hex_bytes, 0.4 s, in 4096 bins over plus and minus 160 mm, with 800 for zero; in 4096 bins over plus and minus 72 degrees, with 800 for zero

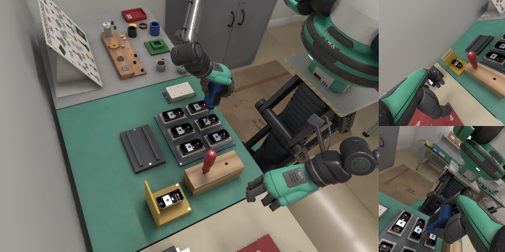R 146 582 582, 8 99 7, 93 -10 36, 36, tips 12 21 124, 22 71 126, 4 73 125, -14 66 122, -27 67 109. L 251 573 237, 0 100 3, 98 0 20, 54, tips 15 -12 124, 23 -81 125, 6 -81 126, -10 -40 66, -21 -40 59. Base. Camera 1584, 9 80 59, 99 -11 0

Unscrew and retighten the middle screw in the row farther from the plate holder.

8368428147D57B7AF9C93800800800800800800800800800800800800800800800800800800800800800705800800800800800800800800800800800800800800800800800800
